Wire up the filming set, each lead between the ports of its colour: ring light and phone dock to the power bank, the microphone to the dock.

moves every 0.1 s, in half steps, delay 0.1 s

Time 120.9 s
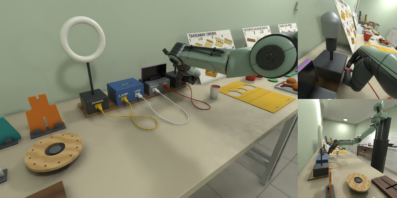C527 R548586463483591538586495550003t521540628i524570632m508554575r487551567e582523352

Ri499509499m500499507r500497507
Rt501497500i499505499m500500507r500498509
R502496498t501501500i500501500m500500507r500499507
R508482491i500499500m500500507r500500505
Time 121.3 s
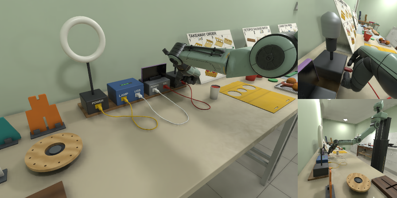C527 R548585463483591538586495550013t522534629i523578631m508553582r487549575e582523352

R513468480
R518462466500502500500r500500502
R521462455m500500502
R527464448500502498500
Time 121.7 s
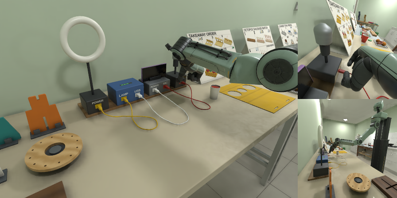C527 R551579457483591539587495549011t522535629i523577631m508553588r487549579e585530347

R532468440
R533470434
R536468429
R539468423
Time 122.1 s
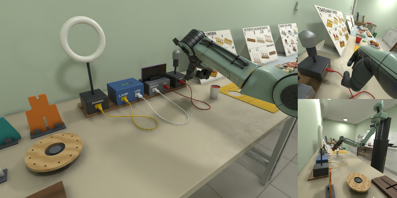C527 R558571444484591539587494549010t522535629i523577631m508552590r487549580e591540337

R538470425498498500500
R533474434
R526480450500500500500
R518486466
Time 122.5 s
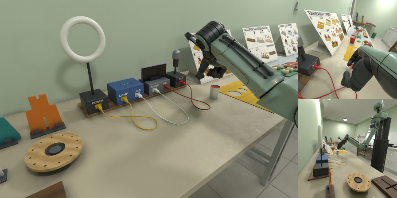C527 R566564429483591539586494550010t522535629i523577631m508552590r487549580e598549325

R509492481498500500500
R503498492
hold
hold
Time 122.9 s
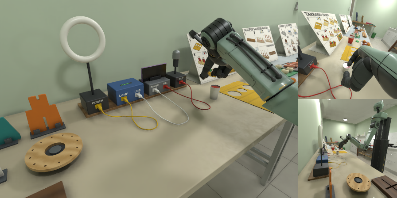C527 R568563425483591538586495550010t522535629i523577631m508552590r487549580e601550322

hold
hold
hold
hold
